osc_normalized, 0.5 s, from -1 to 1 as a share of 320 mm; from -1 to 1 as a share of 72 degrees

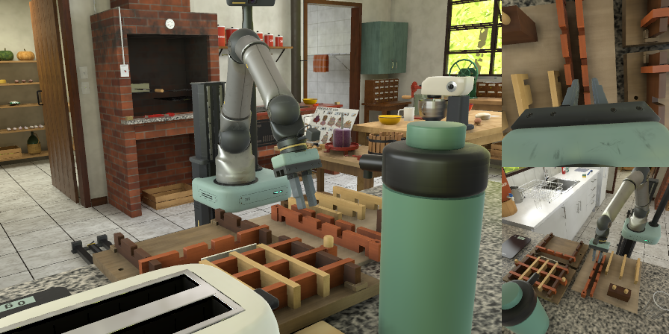R 630 -200 79, 36 0 -93, 0 -100 0, 24. Base. Camera 1372 -896 395, -79 57 -22, 59 81 -3

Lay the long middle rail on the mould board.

[0.052, 0.000, -0.130, 0.000, 0.000, 0.000, 0.56, 0.000, 0.000, 0.000]
